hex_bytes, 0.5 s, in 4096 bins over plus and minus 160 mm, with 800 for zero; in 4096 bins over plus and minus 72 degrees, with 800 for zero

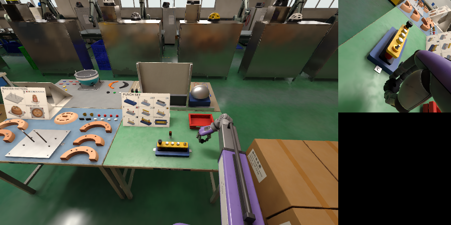R 242 788 595, 1 100 1, -100 1 8, 22, tips 15 30 121, 21 67 123, 4 66 124, -12 60 120, -28 63 107. Base. Camera 894, 0 66 75, 100 0 0

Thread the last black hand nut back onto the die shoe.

870CF86908088012E8ED3800800800800800800800800800800800800800800800800800800
